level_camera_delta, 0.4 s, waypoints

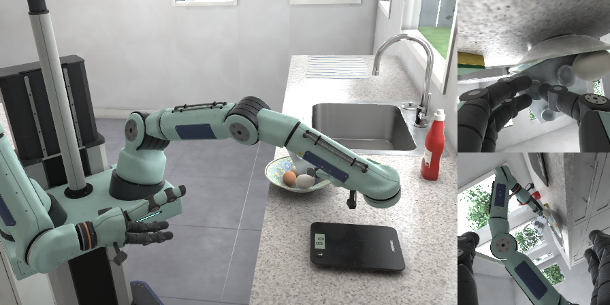R -163 596 880, 86 8 50, -31 86 40, 152, tips 0 -92 177, 15 91 179, -15 90 178. L 271 658 1172, -22 33 92, -98 -8 -21, 7, tips 0 17 175, 15 -11 174, -15 -13 176. Camera 749, -2 45 89, 100 4 0

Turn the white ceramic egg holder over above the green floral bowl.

R496503495499500501500t500500500i500500500m500500500 L496500496514499497493t500478489i500511495m500517492
